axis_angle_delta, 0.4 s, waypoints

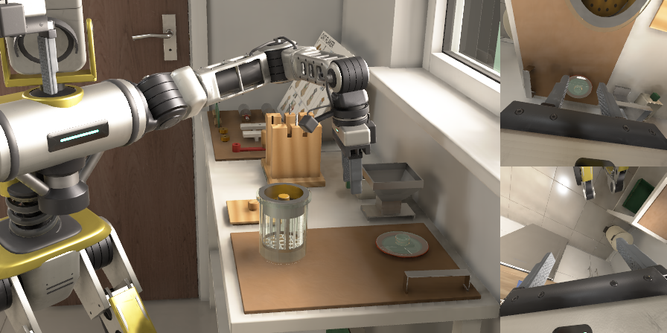R 280 -195 1188, 0 0 -100, 0 100 0, 110. L 390 410 916, 6 7 -100, -76 65 0, 51. Base. Camera 1063 -560 1409, -65 67 -37, 72 70 0

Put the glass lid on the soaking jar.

right position: 0.0 0.0 0.0
left position: 6.5 7.9 -8.3; rotation: 0.73 -0.68 0.01 4.9
